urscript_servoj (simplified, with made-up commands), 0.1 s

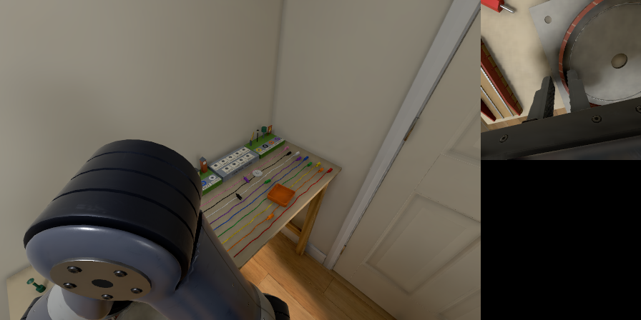R joints -49 24 112 0 44 46, 276 252 804, 0 0 -100, 5 -100 0, 20. Torso joints 390. Base. Camera 5 98 1428, 59 -52 -62, -66 -75 0
servoj([-0.8600, 0.4123, 1.9609, 0.0031, 0.7643, 0.8077])
rq_move(209)
set_torso([0.390])
set_base([0.000, 0.000, 0.0000])

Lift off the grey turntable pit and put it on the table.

servoj([-0.8345, 0.3586, 1.9190, 0.0022, 0.8612, 0.7829])
rq_move(190)
